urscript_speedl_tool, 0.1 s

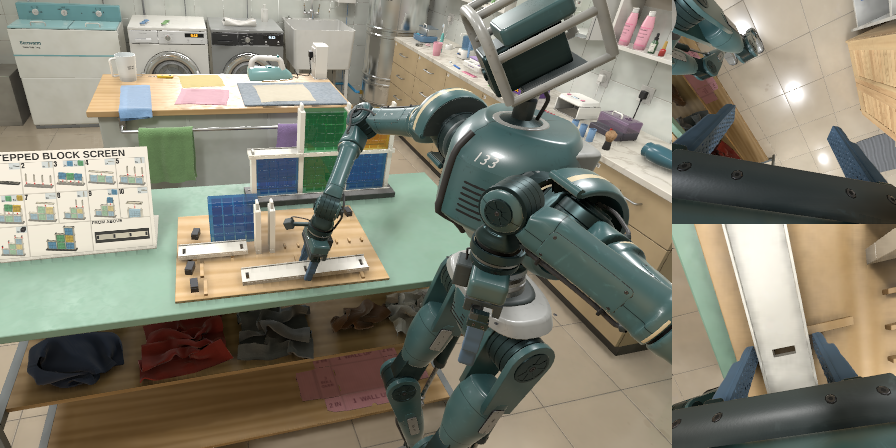R -26 826 1072, -24 97 2, -25 -8 96, 65. L 235 482 506, 0 100 1, -35 1 -94, 110. Base. Camera 855, 4 53 85, 100 -7 0

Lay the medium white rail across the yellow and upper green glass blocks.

speedl(in_tool([0.009, 0.003, 0.011, -0.02, -0.02, 0.07]), a=5) # right
rq_move(196) # right
speedl(in_tool([0.000, 0.000, 0.000, 0.00, 0.00, 0.00]), a=5) # left
rq_move(0) # left
set_base([0.000, 0.000, 0.00])
